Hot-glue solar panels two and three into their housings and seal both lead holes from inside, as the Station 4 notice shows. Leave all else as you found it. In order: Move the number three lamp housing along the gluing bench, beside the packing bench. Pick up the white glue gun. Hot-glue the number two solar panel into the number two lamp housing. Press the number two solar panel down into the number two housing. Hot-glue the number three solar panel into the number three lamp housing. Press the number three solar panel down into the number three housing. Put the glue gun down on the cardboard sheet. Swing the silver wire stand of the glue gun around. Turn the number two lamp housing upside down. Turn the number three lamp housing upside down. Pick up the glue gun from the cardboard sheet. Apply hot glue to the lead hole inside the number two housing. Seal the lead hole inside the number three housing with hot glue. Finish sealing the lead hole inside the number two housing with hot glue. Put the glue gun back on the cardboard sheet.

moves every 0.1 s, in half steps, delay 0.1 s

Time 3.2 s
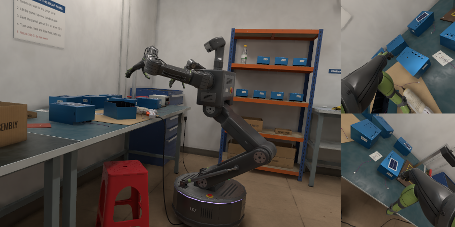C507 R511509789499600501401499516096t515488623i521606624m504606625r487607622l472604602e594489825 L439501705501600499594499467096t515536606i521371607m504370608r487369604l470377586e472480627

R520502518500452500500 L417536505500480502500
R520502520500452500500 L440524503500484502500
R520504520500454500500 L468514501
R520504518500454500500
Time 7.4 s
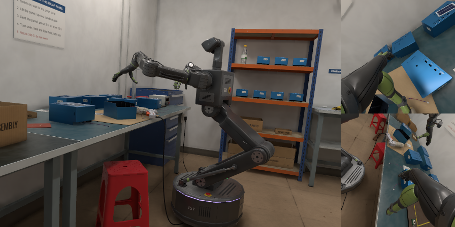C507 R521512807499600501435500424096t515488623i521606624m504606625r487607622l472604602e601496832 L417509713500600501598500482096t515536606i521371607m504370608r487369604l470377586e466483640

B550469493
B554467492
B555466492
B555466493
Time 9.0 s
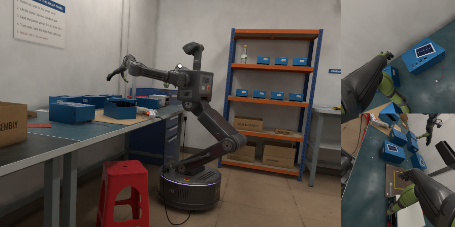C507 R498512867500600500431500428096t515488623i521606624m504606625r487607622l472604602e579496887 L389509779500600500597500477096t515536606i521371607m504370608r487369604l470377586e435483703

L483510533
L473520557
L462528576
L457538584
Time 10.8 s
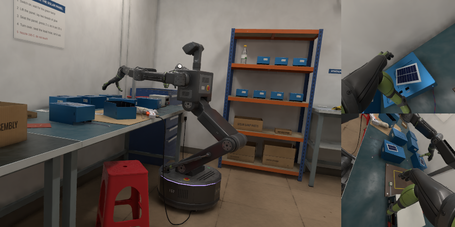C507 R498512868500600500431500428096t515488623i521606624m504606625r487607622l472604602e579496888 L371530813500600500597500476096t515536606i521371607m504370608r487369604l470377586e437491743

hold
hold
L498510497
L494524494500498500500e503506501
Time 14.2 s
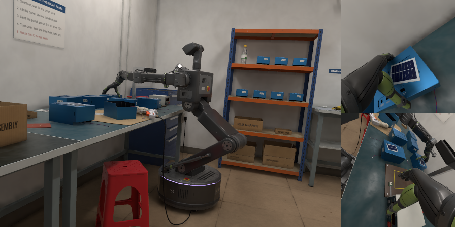C507 R498512868500600500431500428096t515488623i521606624m504606625r487607622l472604602e579496888 L370541811500600500597500477096t515526615i521378613m504380616r487379612l472387596e437496742

hold
L501496497
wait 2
L501494497
Lt498492504m500506502r500502501
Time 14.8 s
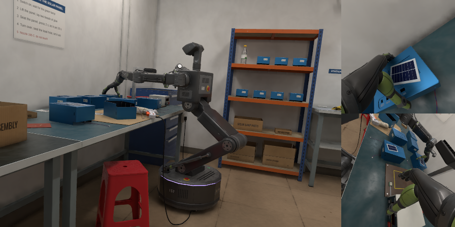C507 R498512868500600500431500428096t515488623i521606624m504606625r487607622l472604602e579496888 L370541811500600500597500477096t515526615i521378614m504380617r487379612l472388597e437495742

L502492499
hold
L502490499
L501490497
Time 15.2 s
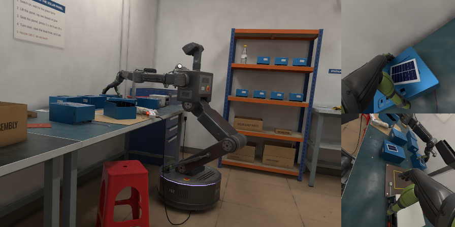C507 R498512868500600500431500428096t515488623i521606624m504606625r487607622l472604602e579496888 L370540811501600500597499477096t514526615i521378614m504380617r487379612l472388597e437495742

L501490497
Lt501491504i500505503m500508503r500501500l500501501
L503494498r500501501
hold
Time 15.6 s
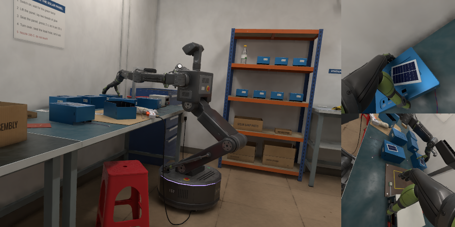C507 R498512868500600500431500428096t515488623i521606624m504606625r487607622l472604602e579496888 L369539811501600500597499477096t514525616i521380615m504381618r487380613l472388597e437495742

L501496497t500490504r500499500
Lr500502501
hold
hold
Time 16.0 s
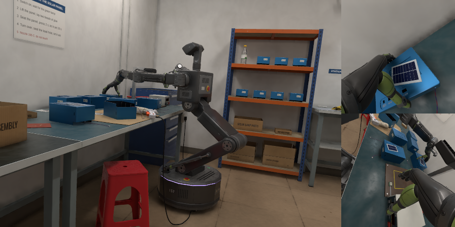C507 R498512868500600500431500428096t515488623i521606624m504606625r487607622l472604602e579496888 L369539811501600500597499477096t515524616i521380615m504381618r487380613l472389597e437494742

hold
hold
L501494497
L501492497t498492503r500502501
L502490499
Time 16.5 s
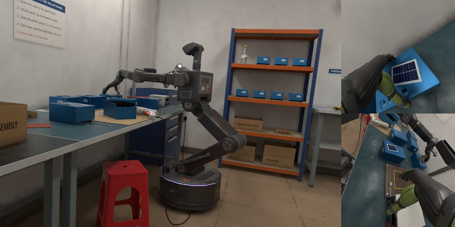C507 R498512868500600500431500428096t515488623i521606624m504606625r487607622l472604602e579496888 L369539811501600500597499477096t515524616i521380615m504381618r487381614l472389597e437494742

L503488498
L502484496t498493503i500503502r500503502
L501482497
L501484497
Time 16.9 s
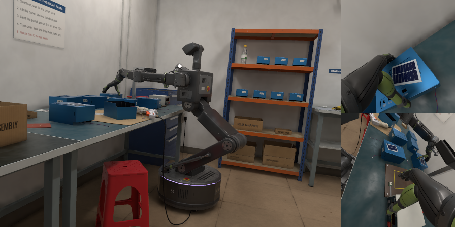C507 R498512868500600500431500428096t515488623i521606624m504606625r487607622l472604602e579496888 L370537811501600500597499477096t515524616i521380615m504381618r487381614l472389597e437494742

L502484499t499494503r500505502
L501486497
L501490497i500503501r500505503
Lr500504502
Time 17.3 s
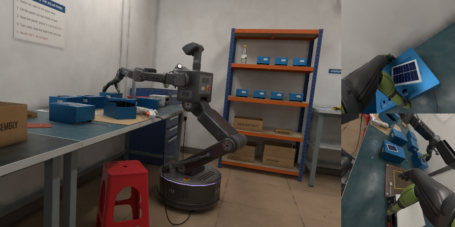C507 R498512868500600500431500428096t515488623i521606624m504606625r487607622l472604602e579496888 L370535811501600500597499477096t515525616i521380616m504382619r487382615l472389597e437492742

hold
Lt498493502m500506501r501506503
hold
hold
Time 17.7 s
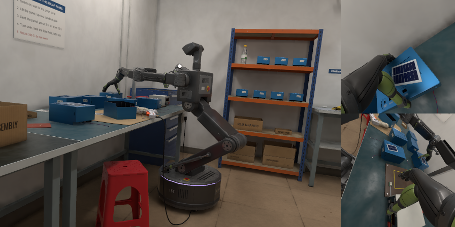C507 R498512868500600500431500428096t515488623i521606624m504606625r487607622l472604602e579496888 L370534811501600500597499477096t516524616i521380615m504382619r487382615l472389597e437492742

L503478498
L503456498
L511434498t496495502r500508503
L519426497
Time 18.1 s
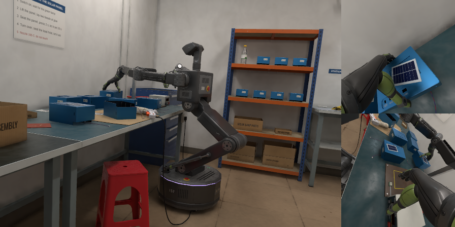C507 R498512868500600500431500428096t515488623i521606624m504606625r487607622l472604602e579496888 L370529811501600500597499477096t516523616i521380615m504381618r487382615l472389598e437490742

L527420494500498500500e502458489
L533420492e501456490
L548430492500498500500e498466479
L567446492500496500500e497474471
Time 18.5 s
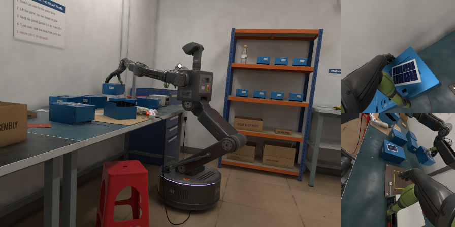C507 R498512868500600500431500428096t515488623i521606624m504606625r487607622l472604602e579496888 L376513811500600500598500478096t515524616i521380615m504381618r487382616l472389598e437482740

L583462491500494500500
L592474490500492500500
L596482489500492500500
L596486489499492498500
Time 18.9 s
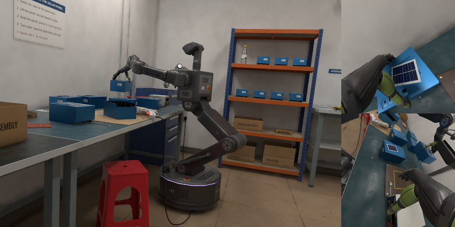C507 R498512868500600500431500428096t515488623i521606624m504606625r487607622l472604602e579496888 L394506809499600500599501483096t515524616i521380615m504381618r487382616l472389598e436478733

L596488489501492497500e501486490
L593486489501492497500
L577488490499494498500
L558492493499496498500
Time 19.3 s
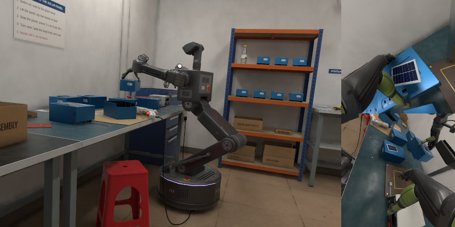C507 R498512868500600500431500428096t515488623i521606624m504606625r487607622l472604602e579496888 L413503807499600500599501489096t515524616i521380615m504382618r487382616l472389598e436475730

L531494496
R501498497
hold
hold
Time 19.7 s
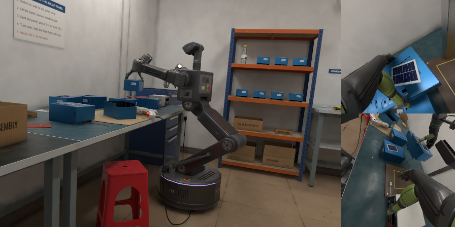C507 R498512868500600500431500428096t515488623i521606624m504606625r487607622l472604602e579496888 L419502806499600500600501490096t515524616i521380615m504381618r487382616l472389598e436475730

hold
hold
hold
hold
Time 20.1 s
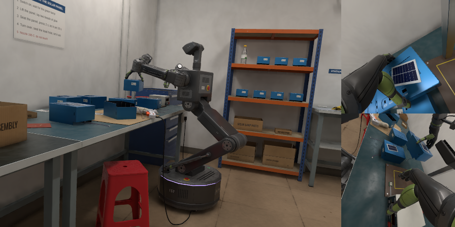C507 R498512868500600500431500428096t515488623i521606624m504606625r487607622l472604602e579496888 L419502806500600500600500490096t515524616i521380615m504381618r487382616l472389598e436475730

hold
B499501500
B498504501
B495509503
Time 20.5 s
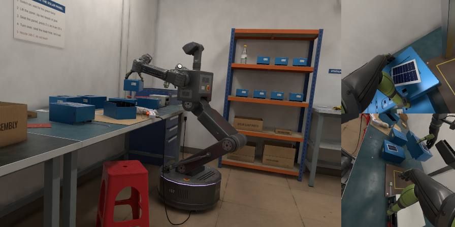C507 R498512868500600500431500428096t515488623i521606624m504606625r487607622l472604602e579496887 L419503806500600500600500490096t515524616i521380615m504381618r487382616l472389598e437475730

B491515505
B487521506
B483527508
B480533510
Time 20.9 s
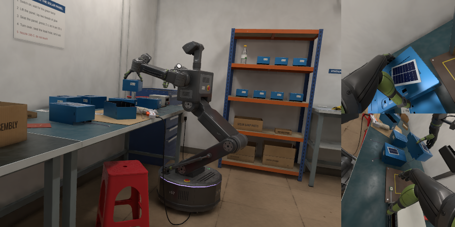C507 R496512859500600500432500427096t515488623i521606624m504606625r487607622l472604602e577496881 L418503796500600500600500492096t515524616i521380615m504381618r487382616l472389598e436475722

B477538511
B474542512
B471546514
B468550516
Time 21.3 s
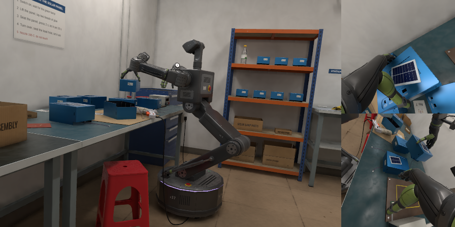C507 R492512837500600500435500424096t515488623i521606624m504606625r487607622l472604602e573496863 L416503772500600500600500495096t515524616i521380615m504381618r487382616l472389598e437475700

B466553517
B465557517
B464559517
B462561518
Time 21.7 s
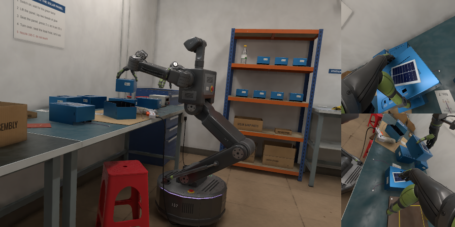C507 R488512806500600500438500421096t515488623i521606624m504606625r487607622l472604602e567496838 L415502737500600500600500500096t515524616i521380615m504381618r487382616l472389598e440475668

B461561519
B461562519
B461563519
B461562519
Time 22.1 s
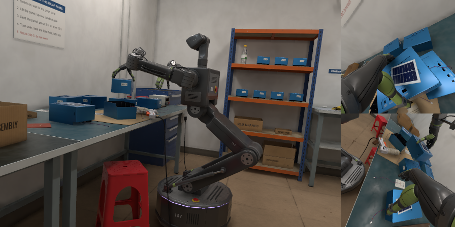C507 R485512771500600500443500418096t515488623i521606624m504606625r487607622l472604602e562496807 L416502698500600500600500506096t515524616i521380615m504381618r487382616l472389598e444475630

L501498497 B462560519
B463558518
B465556517
B467554516
